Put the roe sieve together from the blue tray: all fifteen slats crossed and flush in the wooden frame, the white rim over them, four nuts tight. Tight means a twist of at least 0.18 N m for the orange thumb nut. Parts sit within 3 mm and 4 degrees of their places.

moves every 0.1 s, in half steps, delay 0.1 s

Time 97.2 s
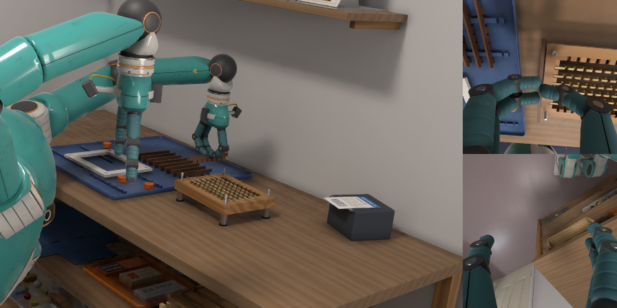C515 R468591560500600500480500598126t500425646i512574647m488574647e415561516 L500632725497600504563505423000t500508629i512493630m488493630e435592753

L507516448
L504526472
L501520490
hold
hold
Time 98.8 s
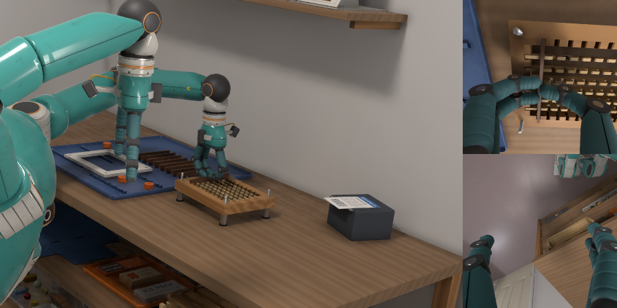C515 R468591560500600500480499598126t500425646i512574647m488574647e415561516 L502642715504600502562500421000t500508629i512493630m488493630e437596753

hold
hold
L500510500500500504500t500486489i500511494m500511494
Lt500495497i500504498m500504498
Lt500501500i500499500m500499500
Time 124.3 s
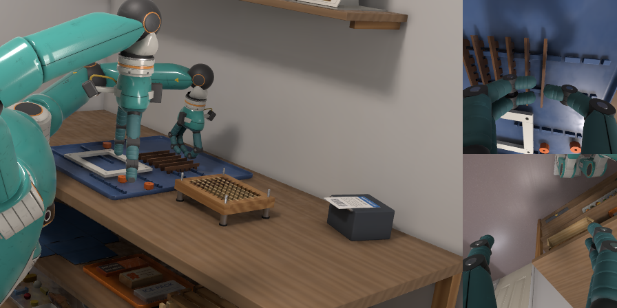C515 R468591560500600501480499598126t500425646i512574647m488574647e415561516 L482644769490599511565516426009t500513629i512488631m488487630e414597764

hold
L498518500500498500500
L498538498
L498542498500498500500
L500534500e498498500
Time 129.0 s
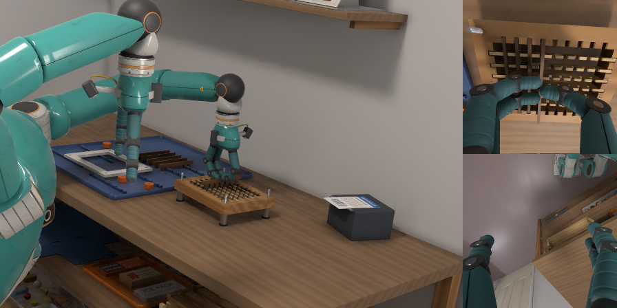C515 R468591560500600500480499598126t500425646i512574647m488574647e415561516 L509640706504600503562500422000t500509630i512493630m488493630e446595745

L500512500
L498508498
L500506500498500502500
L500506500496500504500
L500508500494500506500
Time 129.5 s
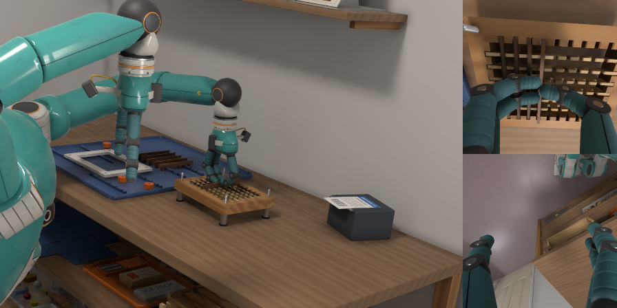C515 R468591560500600500480499598126t500425646i512574647m488574647e415561516 L509643706505600503562500422000t500509629i512493630m488493630e445596746

L500510500494502508500
L502506500
L500504500
hold
hold
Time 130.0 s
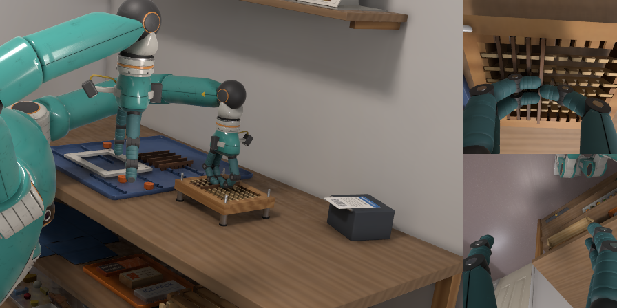C515 R468591560500600500480499598126t500425646i512574647m488574647e415561516 L509644706500600500562500421000t500509629i512493630m488493630e446597745

Lt500485489i500511493m500511494
Lt500495497i500504498m500504498
Lt500501500i500499500m500499500
Lt500502500i500498500m500498500
Lt500504500i500497500m500497500
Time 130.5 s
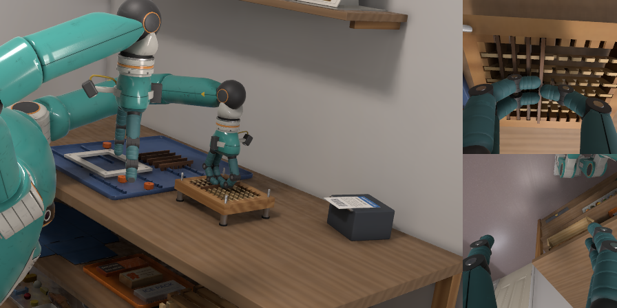C515 R468591560500600500480499598126t500425646i512574647m488574647e415561516 L509644706500600500562500421000t500510629i512492630m488492630e446597745

Lt500504500i500496500m500496500
hold
Lt500503501i500496501m500496501
Lt500503501
Li500497501m500497501
L500502502
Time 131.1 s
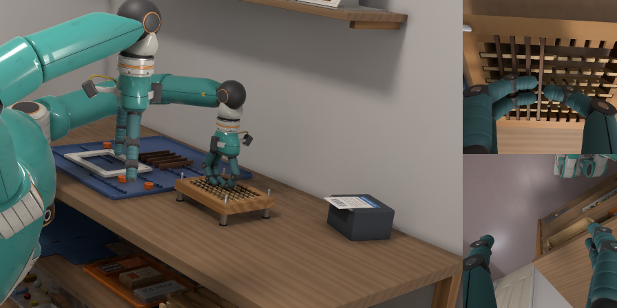C515 R468591560500600500480499598126t500425646i512574647m488574647e415561516 L509644706500600500561500421008t500514629i512488630m488488630e446597745

L500500502
L500496502
L500480500t500499500
L500462500t500499500i500500501m500500501
L498452504i500501500m500501500
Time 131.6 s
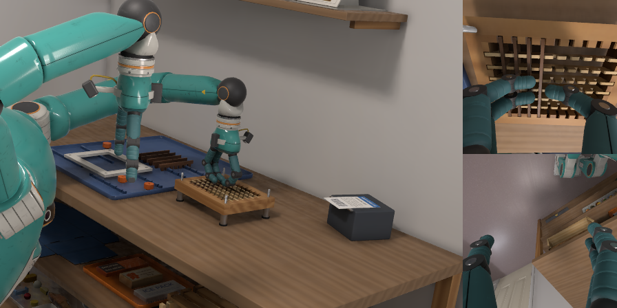C515 R468591560500600500480499598126t500425646i512574647m488574647e415561516 L509641706500600500562500421011t500515630i512487631m488487630e446596745

L495452512t500499500
L484468537502498502500
L472492562504498504500
L463504580504498504500e452498539
L459508587504498504500e448498539
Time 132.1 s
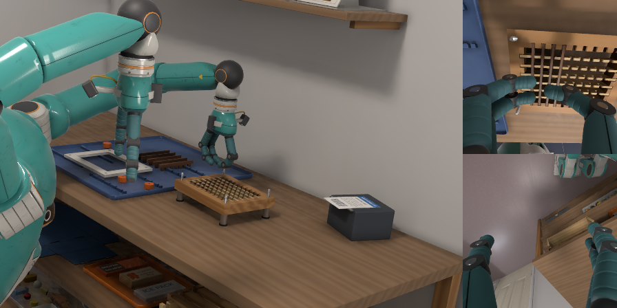C515 R468591560500600501480499598126t500425646i512574647m488574647e415561516 L504633716499600502562502422009t500514629i512487631m488487631e442593748

L457510589504498504500e448502537
L459512589504498504500e444504535
L459512587504498504500
L459514589506498506500
L459514589506498506500
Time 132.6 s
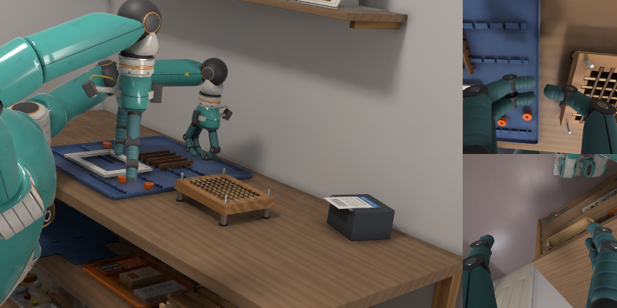C515 R468591560500600501480499598126t500425646i512574647m488574647e415561516 L493636740495600505564507423009t500514629i512487631m488487631e427594758

L459514589504498504500
L459514587504498504500
L459514587506498504500
L463514580506498504500
L466514572504498504500
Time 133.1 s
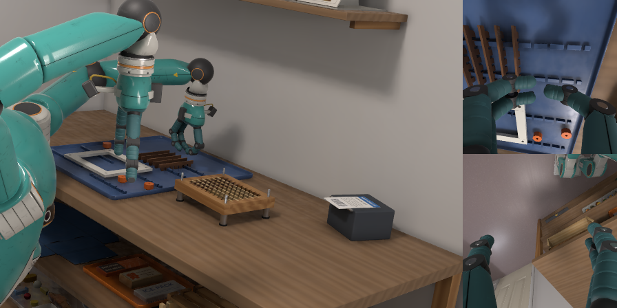C515 R468591560500600501480499598126t500425646i512574647m488574647e415561516 L481640764491599510565513425009t500514629i512487631m488487631e414596764

L477518551
L486522531502498502500
L495514512
L498504502
hold
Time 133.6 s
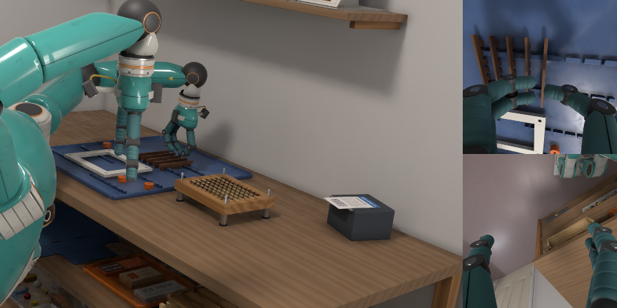C515 R468591560500600501480499598126t500425646i512574647m488574647e415561516 L477644774489599511565516426009t500514629i512487631m488487631e409597765

L500500500
L500502500
L500514500
L500524500
L500530500500498500500
L500530500
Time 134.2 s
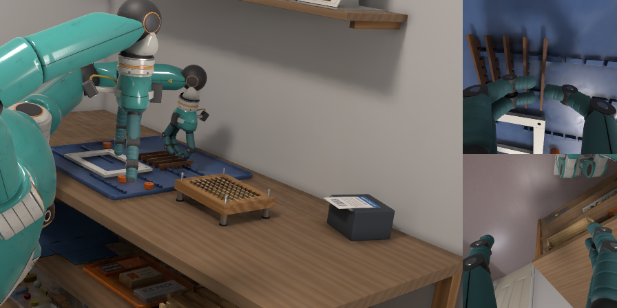C515 R468591560500600500480499598126t500425646i512574647m488574647e415561516 L477647774489599512565516426009t500514629i512487631m488487631e409597765

L500526500
L500522500
L500512500
hold
Lt500496500i500504500m500504500
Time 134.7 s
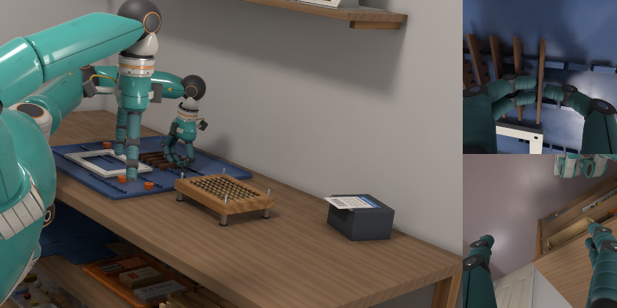C515 R468591560500600500480499598126t500425646i512574647m488574647e415561516 L477653774489599512566516427009t500514629i512488630m488487630e408599766

Lt500495500i500505500m500505500
Li500505500m500505500
Lt500496500i500505500m500505500
Lt500498498i500502499m500502499
Lt500491493i500508495m500508495
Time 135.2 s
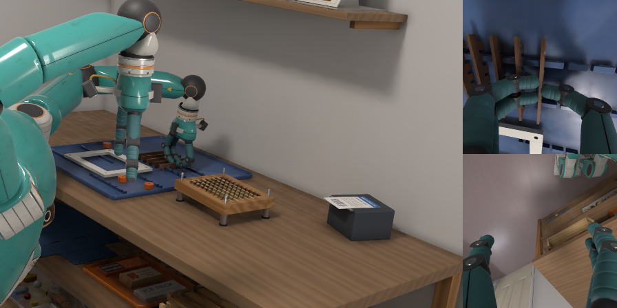C515 R468591560500600500480499598126t500425646i512574647m488574647e415561516 L477653774489599512566516427001t500510630i512492631m488492631e408599766

Lt500484487i500513491m500513491
Lt500483486i500514490m500514490
Lt500482486i500515491m500514491
hold
hold
L498480502
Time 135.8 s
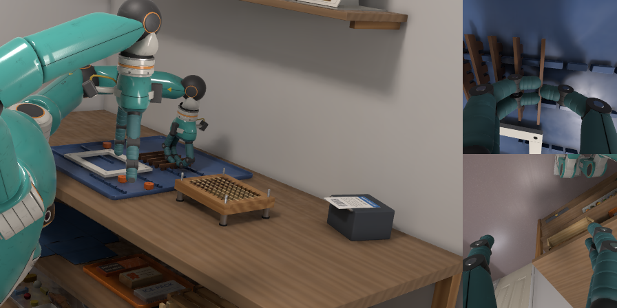C515 R468591560500600500480499598126t500425646i512574647m488574647e415561516 L477653774489599511566516427000t500509629i512493630m488493630e408599766

L500460500e500484496
L502450494
L507448484
L520454461498500498500
L532460436496502496500
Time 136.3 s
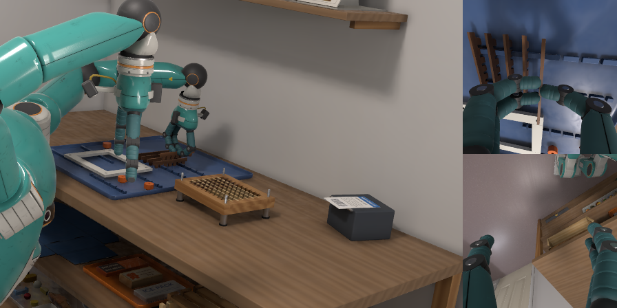C515 R468591560500600500480499598126t500425646i512574647m488574647e415561516 L477644773489599512566516427000t500509629i512493630m488493630e409596765

L540464422496502496500
L541466417496502498500
L541472413496502498500
L543480411496502496500
L543486411496502496500
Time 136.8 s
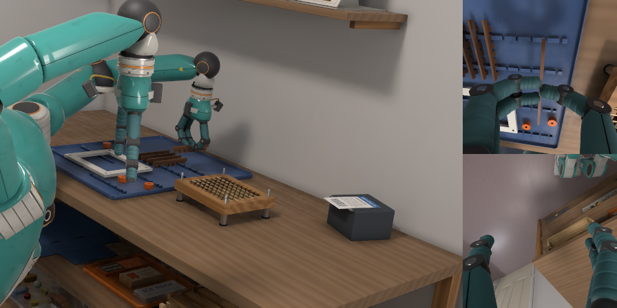C515 R468591560500600500480500598126t500425646i512574647m488574647e415561516 L488634752493599508565511425000t500509629i512493630m488493630e421594761

L543492409496502496500e552490471
L543498409494504496500e550490469
L545500409494504496500
L545500409496502496500
L543500411496502494500
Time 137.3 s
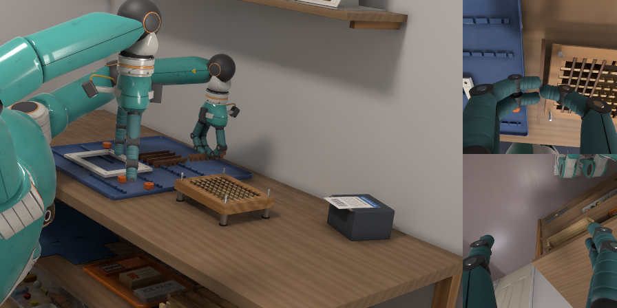C515 R468591560500600500480500598126t500425646i512574647m488574647e415561516 L500632727496600504563506423000t500509629i512493630m488493630e435592753

L541500415494502494500
L540502422496502496500
L531512440498502498500
L520524459498502498500
L509534481498500498500
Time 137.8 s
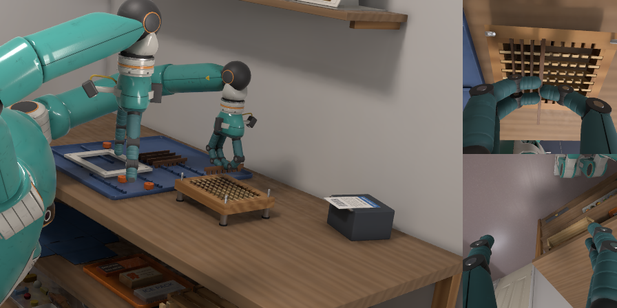C515 R468591560500600500480500598126t500425646i512574647m488574647e415561516 L510633705499600501562501422000t500509629i512493630m488493630e448593742

L502536494
L500522500
hold
hold
L502504504504500494500e494494504
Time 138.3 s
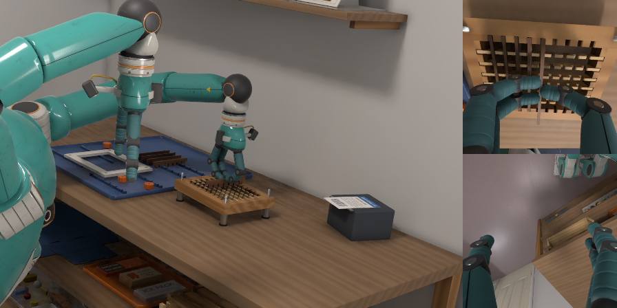C515 R468591560500600500480499598126t500425646i512574647m488574647e415561516 L512639702500600500562500422000t500509629i512493630m488493630e450596742

L502510506507500488500e490492509
L502512504506500492500
L500514500
L500514500
L498508498
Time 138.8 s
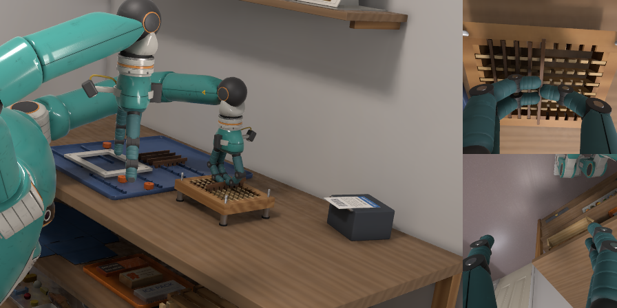C515 R468591560500600500480499598126t500425646i512574647m488574647e415561516 L512642703505600504562500422000t500509629i512493630m488493630e448595743

L498506498498500502500
L500504500496500504500
L502508500494500506500
L502510500494500508500
L500508500
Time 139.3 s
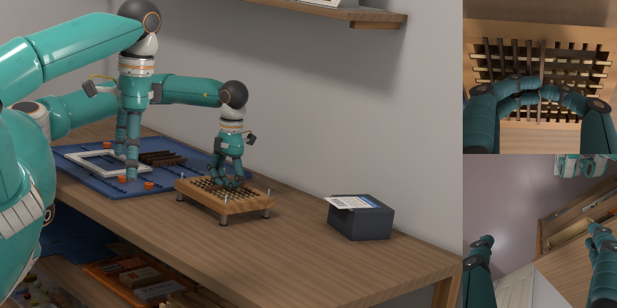C515 R468591560500600500480499598126t500425646i512574647m488574647e415561516 L512643703503600501562499422000t500509629i512493630m488493630e449597743

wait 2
Lt500490494i500508496m500508496
Lt500500501i500501500m500501500
Lt500502500i500499500m500499500
Lt500503500i500497500m500497500
Lt500503499i500496500m500496500
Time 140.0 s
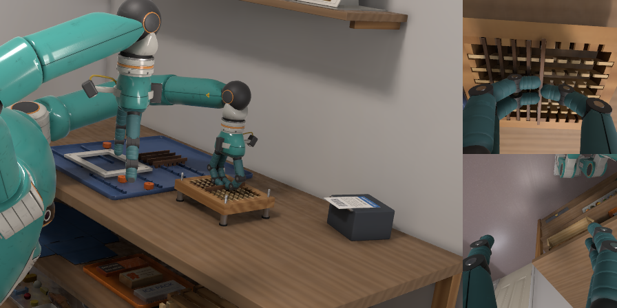C515 R468591560500600500480499598126t500425646i512574647m488574647e415561516 L512644703500600500562500422001t500510630i512492630m488492630e449597743

hold
Lt500503500
Lm500497501
Lt500502501
hold
L500500502i500498501
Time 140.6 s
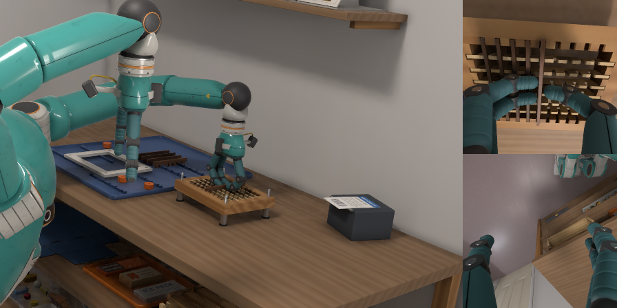C515 R468591560500600500480499598126t500425646i512574647m488574647e415561516 L512644703500600500562500422007t500514628i512490630m488489629e449597742

hold
L500488500t500500501
L500468500
L498452504t500499500i500499500
L495446512
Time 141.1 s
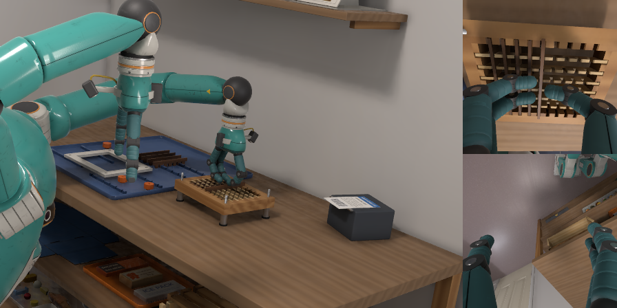C515 R468591560500600500480499598126t500425646i512574647m488574647e415561516 L512639703500600500562500422009t500514630i512488631m488488630e449596742

L484460533500500502500
L468484562502498504500
L457504583504498504500
L451510593504498504500
L449510595504498504500
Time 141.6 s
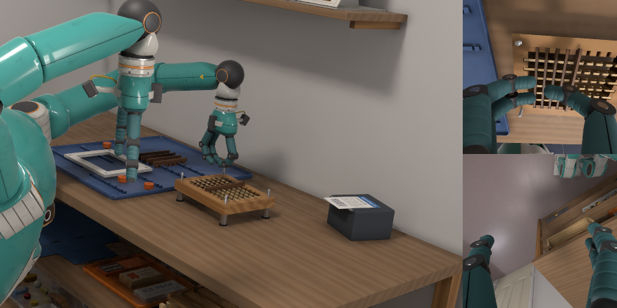C515 R468591560500600501480499598126t500425646i512574647m488574647e415561516 L504634718498600502563503422009t500514629i512487631m488487630e442593748

L451510595504498504500e434500542
L451510595506498504500e438498536
L451512593506498504500e440502532
L449514595504498506500
L451514595504498506500
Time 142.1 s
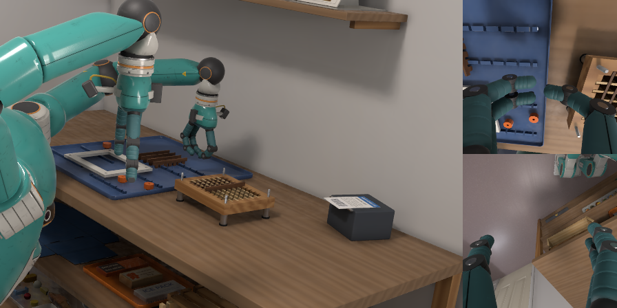C515 R468591560500600501480499598126t500425646i512574647m488574647e415561516 L490637744495600506564508424009t500514629i512487631m488487630e424594759

L451514595506498504500
L451514593506498504500
L453512591504498504500
L455512589504498504500
L462516572
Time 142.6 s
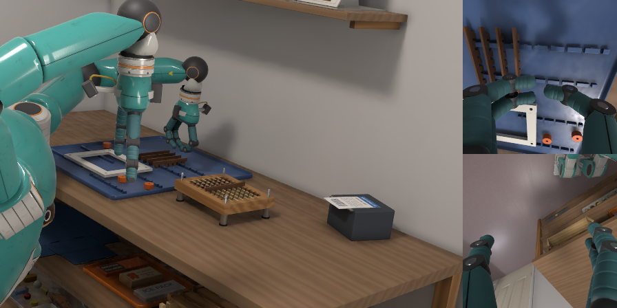C515 R468591560500600501480499598126t500425646i512574647m488574647e415561516 L477640770491599510565513425009t500514629i512487631m488487630e410596765

L475522546502500502500
L487520523502500502500
L496510508
hold
hold
